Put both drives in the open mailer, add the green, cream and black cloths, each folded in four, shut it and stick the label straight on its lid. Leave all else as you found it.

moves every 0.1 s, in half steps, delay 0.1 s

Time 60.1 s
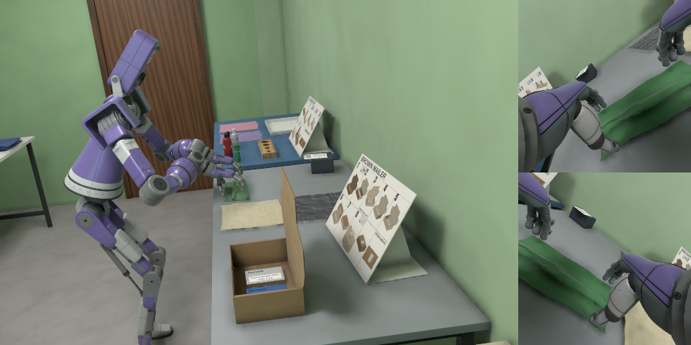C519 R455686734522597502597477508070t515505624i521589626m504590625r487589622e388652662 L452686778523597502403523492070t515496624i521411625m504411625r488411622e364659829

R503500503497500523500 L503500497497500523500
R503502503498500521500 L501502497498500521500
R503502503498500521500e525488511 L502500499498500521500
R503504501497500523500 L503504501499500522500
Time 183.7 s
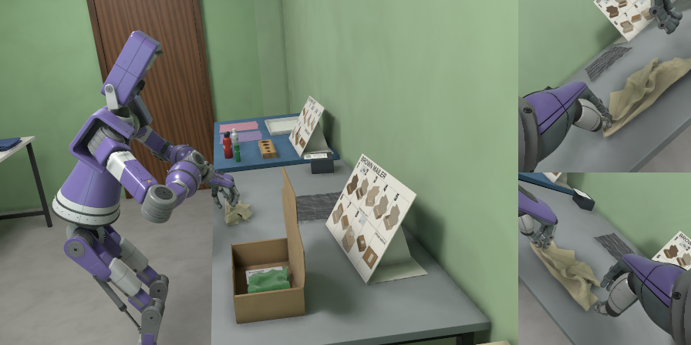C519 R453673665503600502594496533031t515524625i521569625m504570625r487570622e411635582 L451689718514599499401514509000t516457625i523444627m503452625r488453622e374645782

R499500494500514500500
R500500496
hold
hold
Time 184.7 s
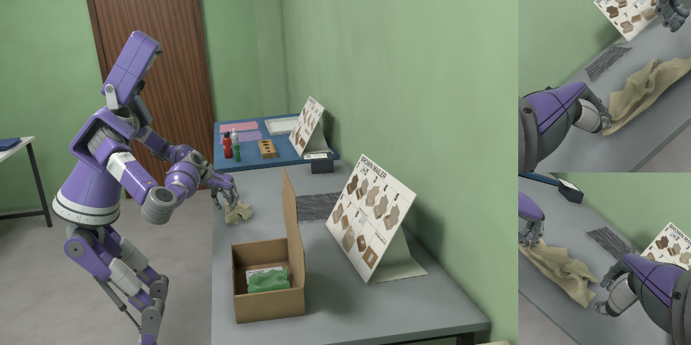C519 R453674664503600501597496526031t515524625i521569625m504570625r487570622e411635583 L451688718514599499401514509000t515457624i521444626m504447625r487447622e374645782

Lt500512500i500494499m500491500r500493500
L498498501t500504500i500498500m500496501r500495500
Li500501501
L498500501t500499500
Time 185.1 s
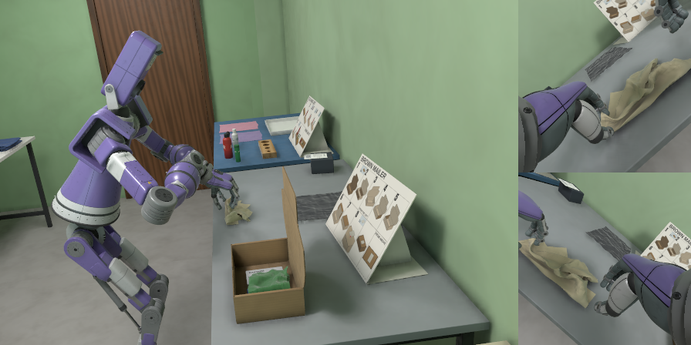C519 R453674664503600501597496526031t515524625i521569625m504570625r487570622e411635583 L451688718514599499401514509022t515472624i521435625m504435625r488436621e374645782

L498500501t500499500i500501500
hold
hold
R501502502t500503500i500499500m500497500r500497500 L501494502
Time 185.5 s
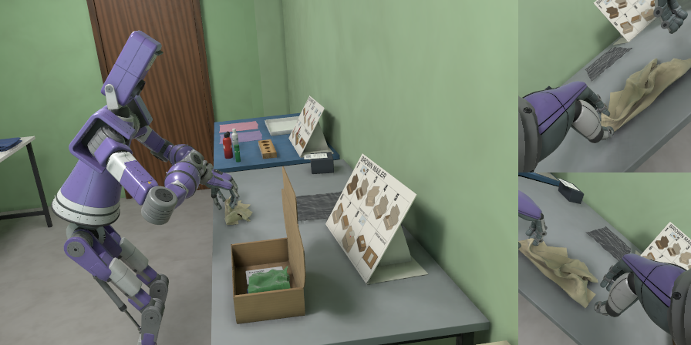C519 R453674664503600501597496526031t515524625i521569625m504570625r487570622e411635583 L450688718514599499401514509020t515471624i521436625m504436626r488435622e374645782

R503504501t500506500i500496500m500495500r500495500 L501486502
R505506502r500495500 L501476502
R509510500t500504500i500496500m500496500 L499470503
R511512504t500502499i501500500m500499500 L500474504
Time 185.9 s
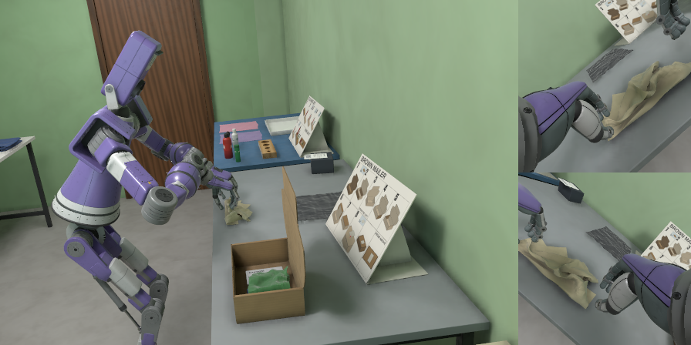C519 R454675664503600501597497526021t515529625i521565625m504565625r487565622e411636583 L450684719514599499401514509020t515471624i521436625m504436626r488435622e375643783

R511512504500502500500t501507498i500497499m500498499r500499500 L500480504501498502500
R513512505498506501500t500501500i500501500m500499500 L503488503500494504500
R514514502498510501500t500504499i500498500e508504514 L508496503499490507500
R515514504501512502500t500507498i500496499m500498499e508504514 L516502506500488509500
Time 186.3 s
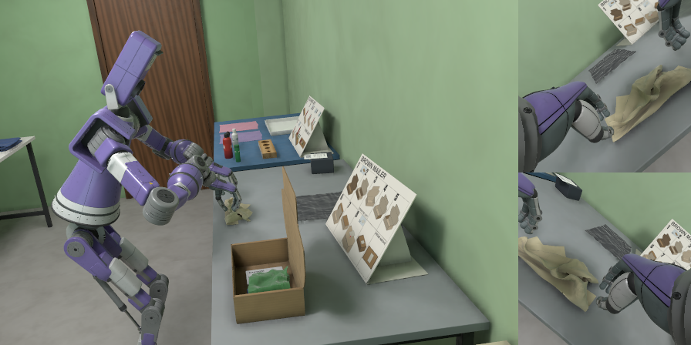C519 R457677665503600500597497522016t515533624i521564625m504563625r487564622e412637586 L451681719511599499401511506020t515471624i521436625m504436626r488435622e376643783

R514514502501512502500t500498500i500500501m500500501 L520502506500488509500
R513514505501512502500t500495501i500500501m500501500 L525502506501488508500
R512514503500512500500m500501501 L528502505501490508500
R512514503498510501500 L530504504501490506500
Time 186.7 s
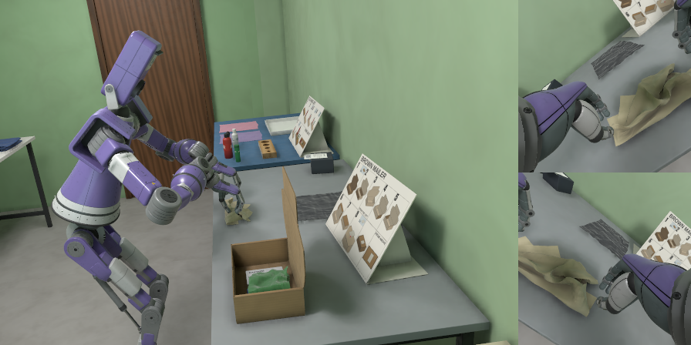C519 R459680665502600501599498515016t515532624i521564626m504563625r487564622e413638588 L455681721506600500400506498020t515471624i521436625m504436626r488435622e380644780

R512512503498508501500 L528506505499490507500
R510508502500506500500 L521504504500492504500
R507504501500504500500 L516502502500496504500
R503502501
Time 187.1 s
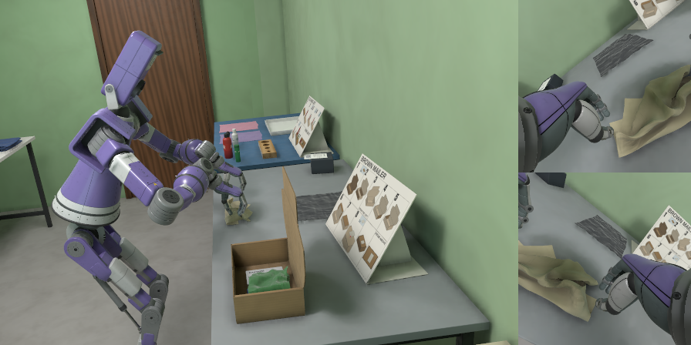C519 R461682666501600500600499509018t515530624i521563626m504563625r487564622e413640591 L460682721501600500400501492020t515471624i521436625m504436626r488435622e385646776

R502502499500502500500
R500502500
R500500500
Rt500501501i500499500m500499500r500499500 L501502502t500498500i500502500m500502499r500502500
R500502500t500504499i500497499m500498499 L503504503
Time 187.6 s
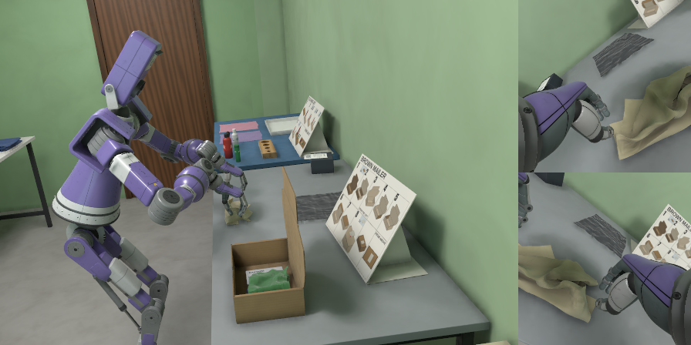C519 R462683666501600500600499508018t515530624i521563626m504563625r487564622e413640591 L460682721501600500400501492020t515471624i521436625m504436626r488435622e386646776

R501504497t500501500i500499500m500499500 L508506503t501493498i500505499m500503499
R501510497 L510508502t500499500i500501500m500500501
R503512497 L512512501t500496499i500503499m500501500e504498500
R501516497 L512516503t499502501i500498500m500500501e504498500
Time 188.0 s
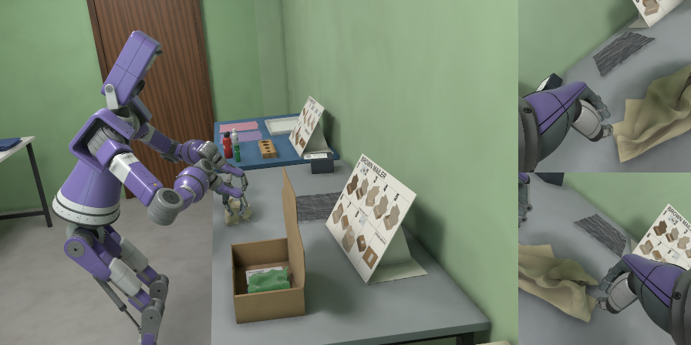C519 R462684665501600500600499508015t515532624i521562626m504562625r487563622e413641591 L462684722501600500400501492014t516467623i521439625m504438625r488437621e386646776

R503518497 L511518504
R501520497 L507518501i500498501
R499520498 L503520501
R498520501 L498520501m500500499
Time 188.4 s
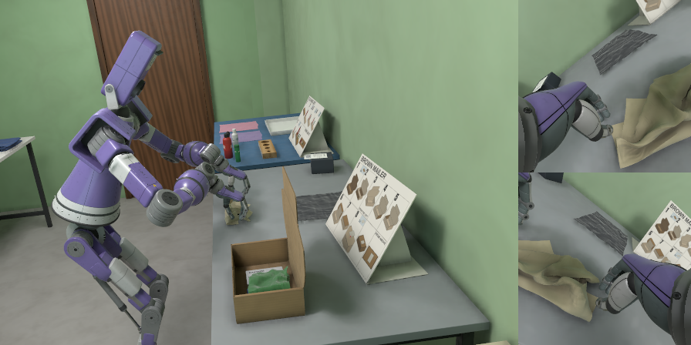C519 R462687665501600500600499508016t515531624i521562626m504562625r487563622e412641591 L464687722501600500400501492015t515468624i521438625m504438626r488437621e386646775

R496520502 L494520501
R495518502 L491518500
R492514501 L490514498
R491510500 L490508498
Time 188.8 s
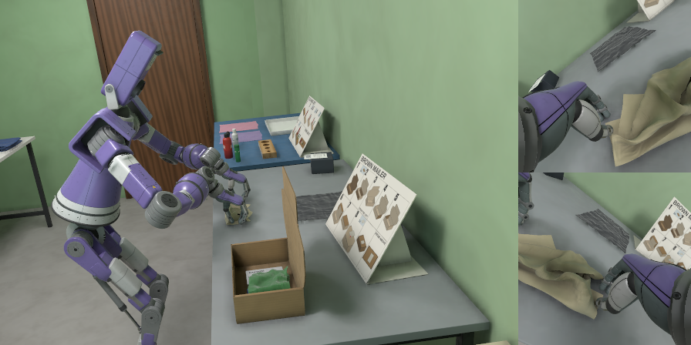C519 R461691665501600500600499508016t515531624i521562626m504562625r487563622e410643591 L463691722501600500400501492015t515468624i521438626m504438625r488437621e384647775

R491506500 L491504500
hold
hold
L500502500t500502501
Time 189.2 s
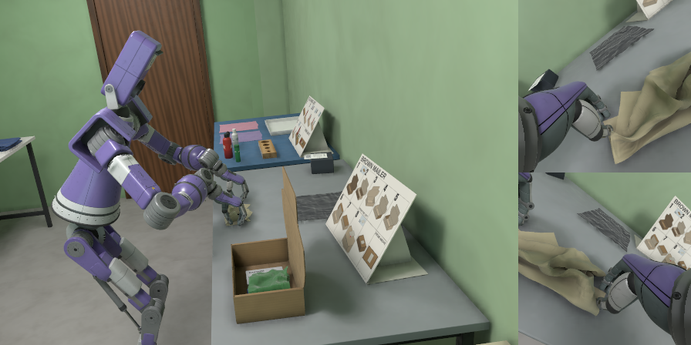C519 R460692665501600500600499508015t515532624i521562626m504562625r487563622e410644591 L461692722501600500400501492015t515467624i521438626m504438625r488437621e384647775

hold
Rt500500501i500496500m500497500r500497500 Lt500500501i500504500m500502501r500503500
Rt500503501i500494500m500495500r500495500 Lt500496500i500506499m500504500r500505500
Ri500494500m500495500r500495500 Lt500495500i500506500m500505500
Rt500504500i500494500m500494500r500495500 Lt500495500i500506500m500506500r500505500
Rt500506500i500494500m500494500r500495500 Lt500495500m500505500r500505500
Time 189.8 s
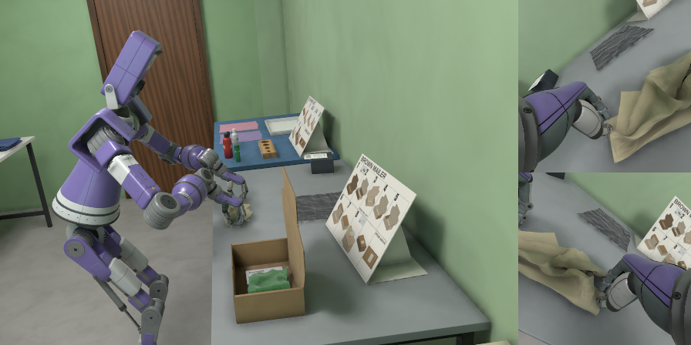C519 R460692665501600500600499508008t515534625i521556626m504558626r487558622e410644591 L461692722501600500400501492006t515464624i521443625m504442625r488441622e384647775

Rt500506500i500493500m500494500r500495500 Lt500495500i500506500m500505500r500505500
Rt500506500i500493499m500494500r500495500 Lt500495500i500506500m500506500r500505500
Rt500507499i500494498m500494499r500495500 L500504500t500494500i500506499m500506500r500505500
Rt500508499m500495499r500495500 Lt500493499i500505498m500507499r500505500
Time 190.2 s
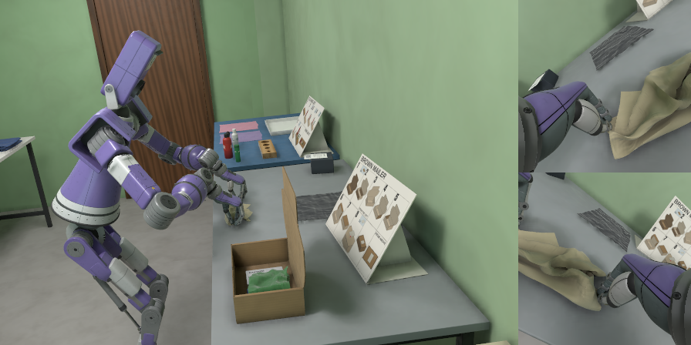C519 R460692665501600500600499508000t515539625i521551626m504552626r487553622e410644591 L461692722501600500400501492000t515461625i521448626m504446626r488447622e384647775

Rr500495500 Lt500492499m500506499r500505500
Rt500508497i499497499 Lt501491497i499505499m500503499
Rt502520492i498490496m501493496 Lt502479492i498511496m501505497
Rt503530485i498483492m501490494 Lt504469485i497518492m501508495
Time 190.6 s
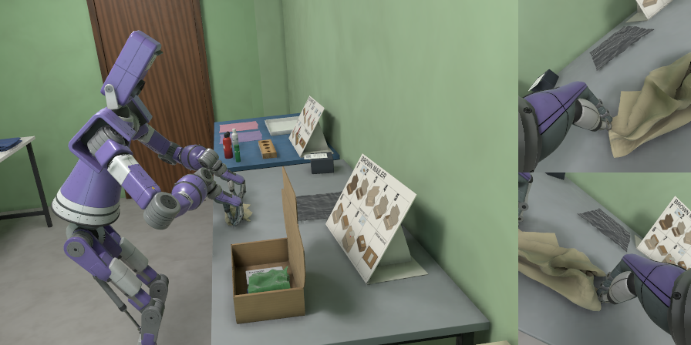C519 R460692665501600500600499508000t515541625i521550626m503550626r487547622e410644591 L461692722501600500400501492000t515458625i522449626m504452626r488453622e384647775

Rt504532484i498481491m501489494 Lt505468484i497520491m501508495
Rm502492496
Rt505528485 Lt505471485m502508495
Rt503529485 Lm502509495
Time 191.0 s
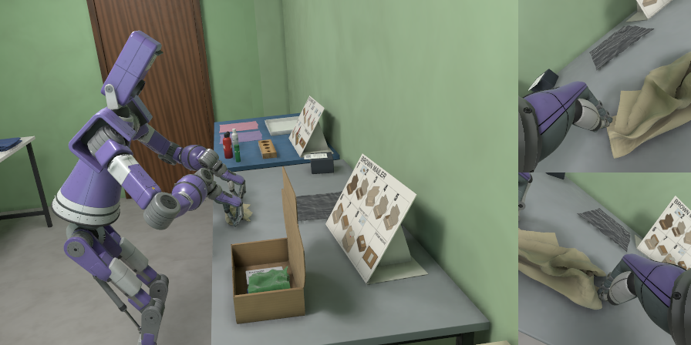C519 R460692665501600500600499508000t516545624i521551626m507547625r487547622e410644591 L461692722501600500400501492000t513453624i522451625m503452625r488453622e383648775

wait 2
Lt504471485
hold
R502498499 L502496499
R503492501 L502492499
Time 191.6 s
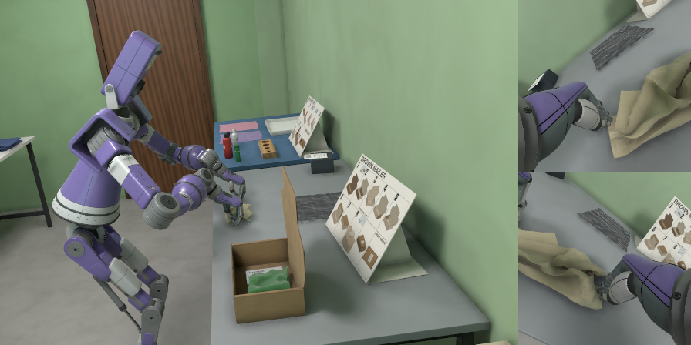C519 R460692665501600500600499508000t516545624i521552626m507546625r487547622e410644591 L461692722501600500400501492000t515454624i522450626m507452625r488453622e383647775

R503484501 L503484501
R503478501e510488498 L503480501
R503474501 L503474501
R503474501 L502472499
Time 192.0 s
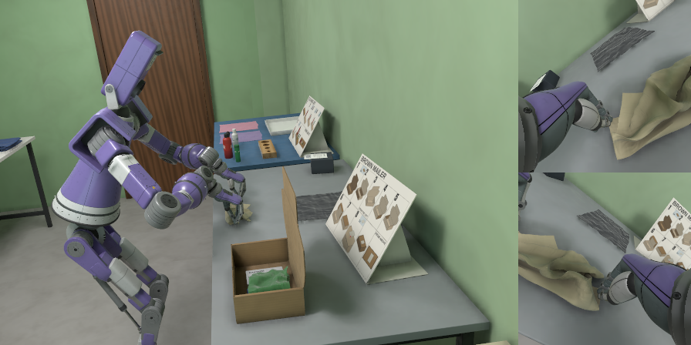C519 R460689665501600500600499508000t516545624i521552626m507547625r487547622e411643591 L461689722501600500400501492000t515453624i522450626m507452625r488453622e384647776

R504472500 L502472499t500503500i499500500m497497500r500496500
R504472500t500509497i499492497m497501499r500504500 L502474499
R504474500 L503476501t500503500i499500500m497497500
R503478501t500509497i499492497 L503478501t502491496i499507497m499502499
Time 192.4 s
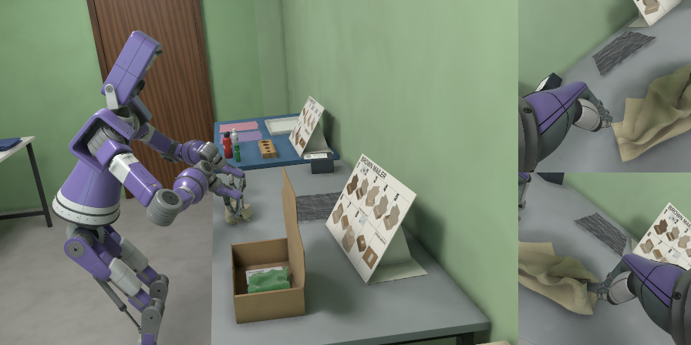C519 R461684665501600500600499508000t516545624i521552626m507547625r487547622e413641591 L462684722501600500400501492000t515455624i522448626m505451625r488450622e386645776

R503484501 L501484502t502492497m499501500
R503490501t500505498i499494498m499500500 L500488500t501499499i499503499m500499500
R500496500t500501499i500496499m499501501 Li499502499m500499500
Rt500498500i500498499m500502501
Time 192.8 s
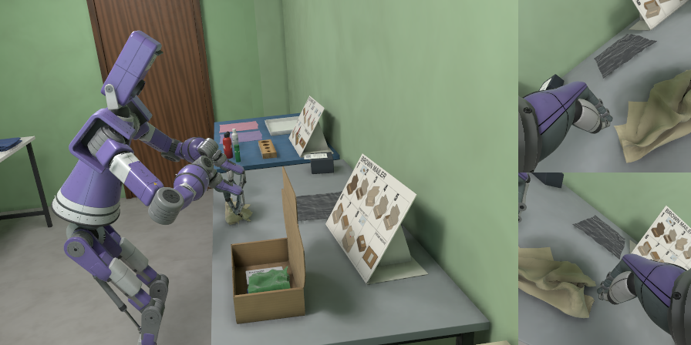C519 R462680665501600500600499508000t515545624i522553626m504549625r487550622e414639591 L462680722501600500400501492000t514454623i522448626m503450625r488449622e387645776

hold
Rt500499499
Rt500501499 Lt501499499
Li500502499
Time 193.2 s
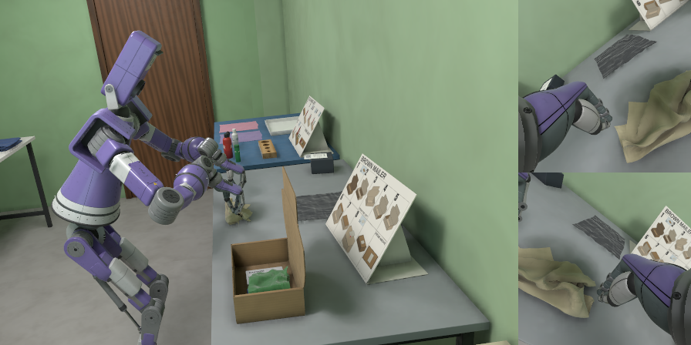C519 R462680665501600500600499508000t514541624i522550625m504550626r487550622e414639591 L462680722501600500400501492000t514455623i522448626m504450625r488449622e387644776

Rt501504499i500501500m500499499 Li500502500
Lm499499501
Ri500501500
Lt500499500i500502499
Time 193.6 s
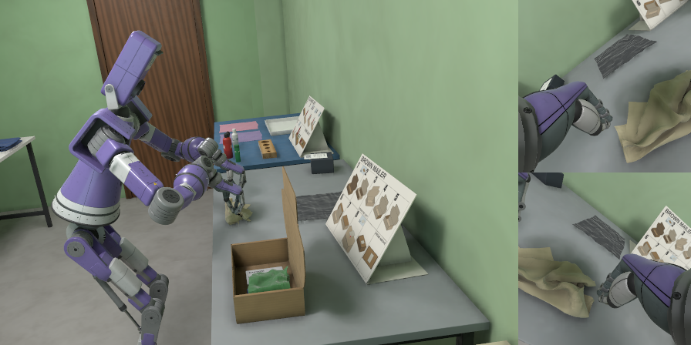C519 R461680665501600500600499508000t513541624i521549625m504550625r487550622e414639591 L462680722501600500400501492000t514456622i522448626m503450625r488449622e387644776

hold
Lm501500500
Lt501498499i500499500m501501500
hold
Lt501498499m500501499
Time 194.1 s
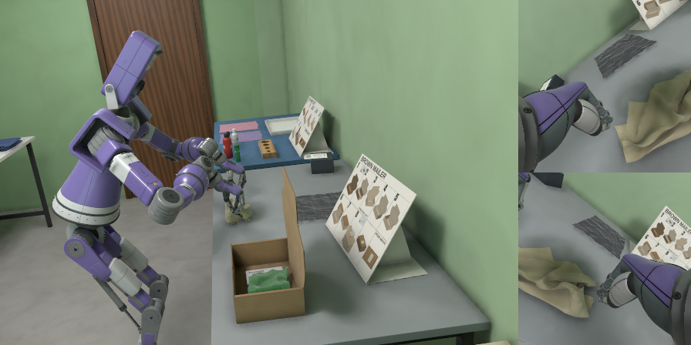C519 R461680665501600500600499508000t513541624i521549625m504550625r487550622e414639591 L462680722501600500400501492000t513458623i522451625m503450625r488449622e387644776

hold
Ri501502500
Rt501503498 Lt501498499
hold
Rm500499500 Lm501501500
Rr500501500 Lt501499499i501497501
R503500501t500497500i501507501m500505500r500506500 L501500497500502500500t501504500i502493501m500497500r500495500
R505500502500498500500t500488501i501515503m500510501r500510500 L503500497500506500500t500513501i502486503m500490501r500489500
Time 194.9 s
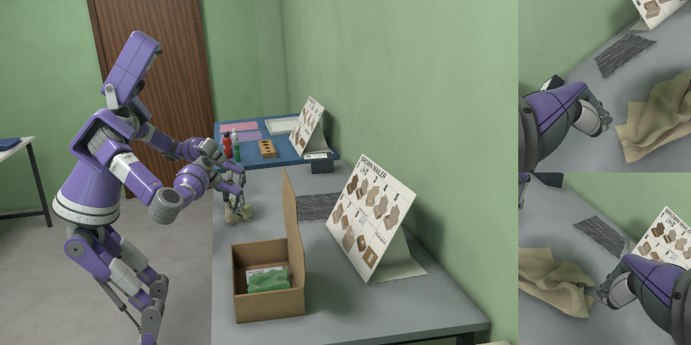C519 R461680665501600500600499508000t514541623i522549625m504550625r487551622e414639591 L462680722501600500400501492000t513458623i522451625m504450625r488449622e387644776

R508500503t500482500i501520502m500514500r500514500 L504500494500510500500t500517501i501485501m500486500r500485501
R510500502500496500500i500519501m500511500r501509499 L503500492500514500500i500483501r500489500
R511500504500496500500t501491500i499513499m500511500r500509500 L504500489500518500500t501507500i499493498m500492499r500494500
R511500504500496500500r500506500 L505500487499520498500i499494499m500496500r500498499
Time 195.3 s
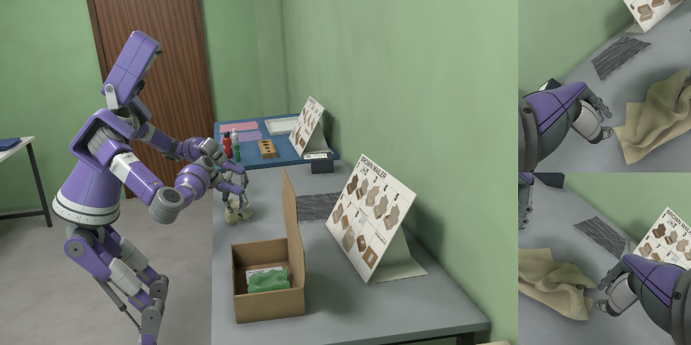C519 R463680666501600500600499510023t513526623i523565628m504562625r487563622e414639591 L463680721501600500400501499020t513473623i523437627m504438625r488435622e387644777

R511502506500496500500t501500501i499501499 L506502484499522498500t501500501i499499499e507488506
R513502505500496500500 L506502484500520500500
R514502507500496500500i500499499r500501500 L506502484500520500500
R512502508500496500500 L505502482500520500500t500499500i499500500
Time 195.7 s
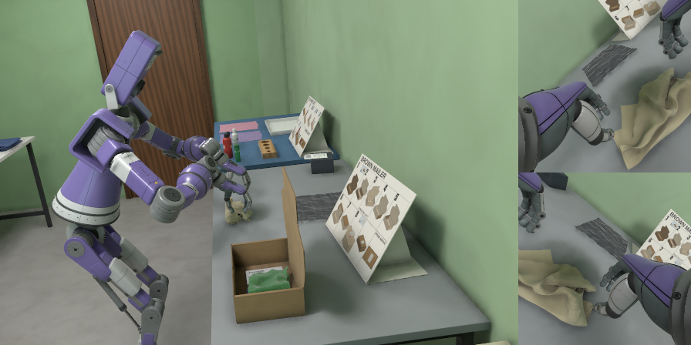C519 R466680667501600500599499513032t514523624i521570626m504569626r487569622e415639592 L464680718501600500401501515026t514475624i522433626m504434625r488434621e389642777

R512504508500494500500t501501500i500499499 L507504481500522500500
R512504508 L509506481498522501500t501498500i499501499
R512506508500496500500 L509506481498522501500
R512506508502496499500 L507504481500520500500
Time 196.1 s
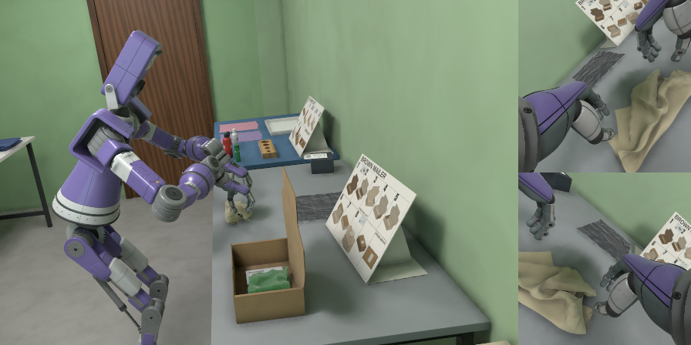C519 R468681668501600500599499516031t515524624i521569625m504569626r487570622e416639593 L465681714501600500404501528025t514474624i521433626m504434625r488433621e390641777

R512508508502494499500 L508508479500520500500
R514512507500494500500e507496506 L509514476500520500500
R513522509500494500500e506498508 L508524474500520500500
R513532509500496500500 L509534476499520498500
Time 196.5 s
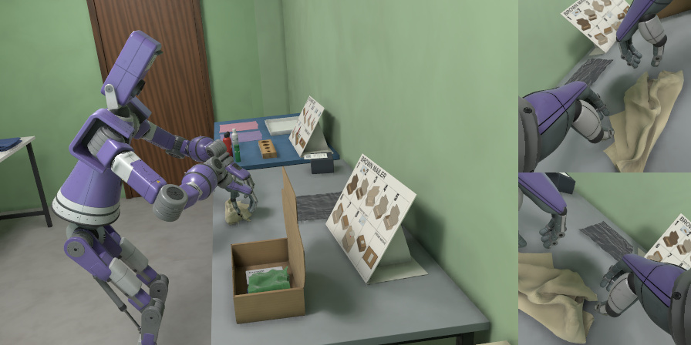C519 R471683670501600500598499520031t515524624i521569625m504569626r487570622e417638595 L467683709501600500410501544024t515472624i521434625m504434625r488433621e394641774

R505536506500496500500 L505536487500512500500
R501534502 L501532497500506500500
R500528500 L500526500
R500522500 L500520500
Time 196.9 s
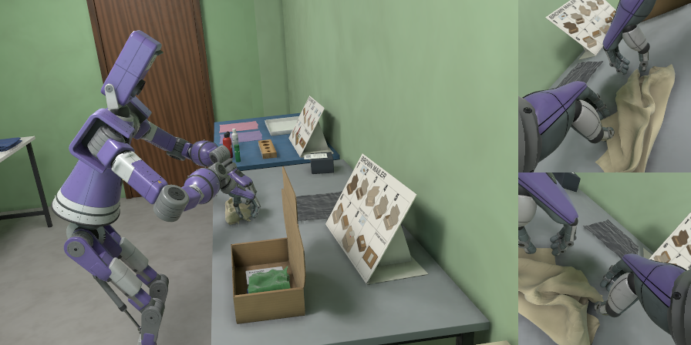C519 R472689671501600500597499522031t515524624i521569625m504569626r487570622e417640596 L468690707501600500414501550024t515472624i521434625m504434625r488433621e394643773

L500510500
hold
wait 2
Rt500504500i500496500m500495500r500496500 Lt500497500i500503500m500504500r500504500
Rt500505500m500494500r500495500 Lt500496500m500505500
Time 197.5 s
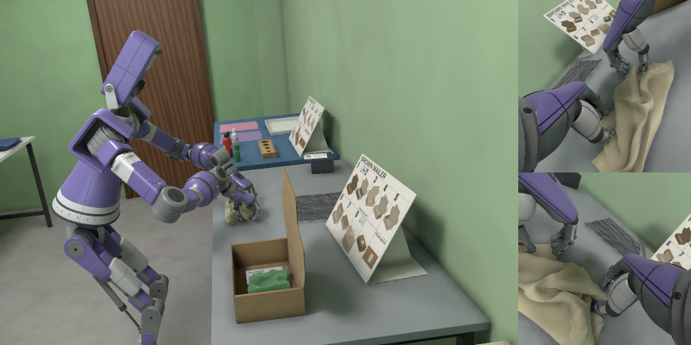C519 R472692671501600500597499522030t515524624i521569625m504569626r487570622e416641596 L468692707501600499414501551024t515472624i521434625m504434625r488433621e393644772

R500502500i500496500r500495500 Li500503500m500505500r500504500
Rt500504500i500496500m500494500r500495500 Lt500496500i500504500m500505500r500504500
Rt500504500i500496500m500494500r500495500 Lt500496500m500505500r500504500
Rt500505500i500496500m500494500r500495500 Lt500496500i500504500m500505500r500504500
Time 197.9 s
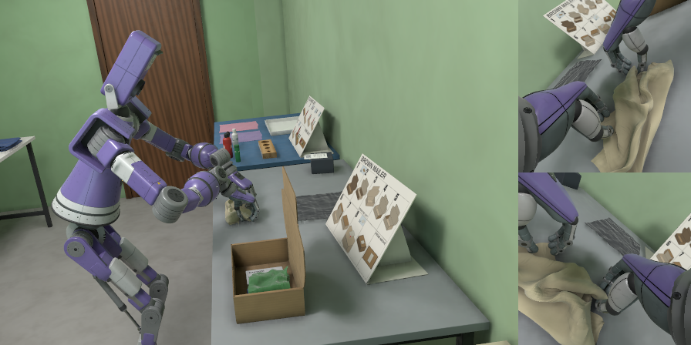C519 R472692671501600500597499522021t515528624i521564625m504563626r487564622e416641596 L468692707501600499414501551016t515469624i521437625m504439625r488438621e393644772

Rt500505500i500496500m500494500r500495500 Lt500496500i500504500m500505500r500505500
Rt500506500i500496500m500494500r500495500 Lt500496500i500504500m500505500r500504500
Rt500506499i500496500m500494499r500495500 Lt500496500i500504500m500505500r500505500
Rt500507499i500495500m500494499r500495500 Lt500496500i500504500m500505500r500505500
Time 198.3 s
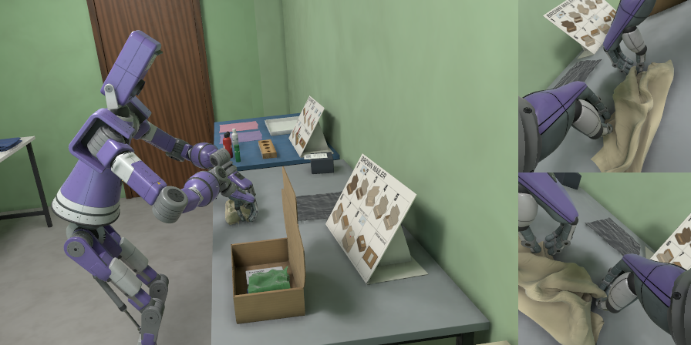C519 R472692671501600500597499522010t515532625i521559625m504555626r487557622e416641596 L468692707501600499414501551005t515464624i521443625m504446625r488444621e393644772

Rt500506500i500495500m500494500r500495500 Lt500495500i500504500m500505500r500505500
Ri500495500m500495500r500495500 Lt500495500i500504500m500505500r500505500
Rt500505500i500495500m500496500r500494500 Lt500494500i500505500r500505500
Rt500507499i499494499r500495500 Lt500497499i500506499
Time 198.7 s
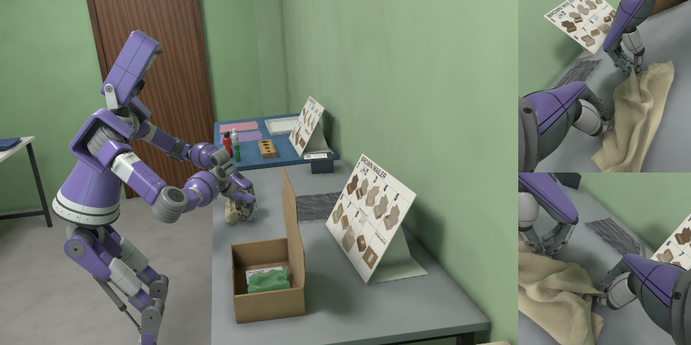C519 R472692671501600500597499522000t515537625i522554626m504549626r487552622e416641596 L468692707501600499414501551000t515463625i521446626m504450626r488449622e393644772

Rt500508499i499494499 Li500507499m500502499
Rt500509499i500494498 Lt500491497i500505498m500504498
Rt501513496i499493498m501495498 Lt502478493i499510496m501507497
Rt502525490i498486495m501492496 Lt503467486i498515493m501510495
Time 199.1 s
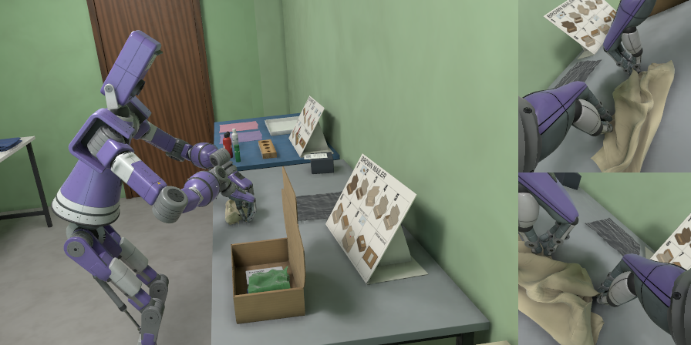C519 R472692671501600500597499522000t515537626i521552626m503549626r487547622e416641596 L468692707501600499414501551000t515464626i521450626m504451626r488453622e393644772

Rt504536483i497480491m502489494 Lt504462482i498517491m501511494
Rt504536482m501489493 Li498518492
Lt504463483i497518491
hold
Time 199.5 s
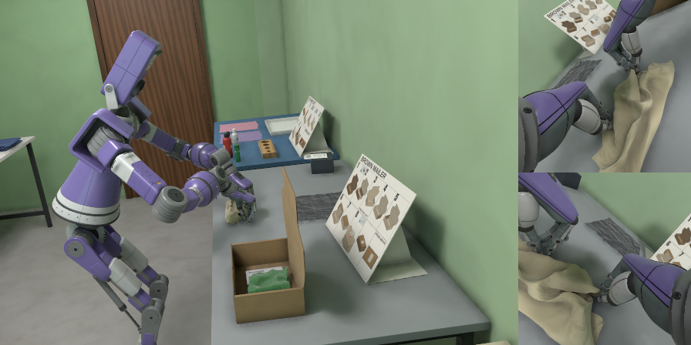C519 R472692671501600500597499522000t515540625i522551626m506549626r487547622e416641596 L468692707501600499414501551000t517461625i520449626m508452626r488453622e393643773

hold
Rt503534483
hold
R500502500 L500504500
R500498500 L500500500500498500500
R500492500 L500494500500496500500
